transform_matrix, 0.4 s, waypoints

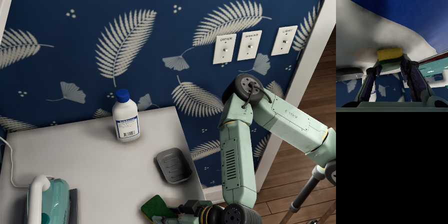R 760 0 31, 59 -47 -65, 75 63 22, 45. Camera 835 350 848, -15 -66 -73, -98 22 0
matrix: -0.307 0.746 0.591 0.760 0.615 0.630 -0.474 0.000 -0.726 0.218 -0.652 0.031; gripper: 0.045

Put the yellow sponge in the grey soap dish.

matrix: -0.309 0.743 0.593 0.738 0.616 0.631 -0.471 0.010 -0.725 0.220 -0.653 0.030; gripper: 0.043
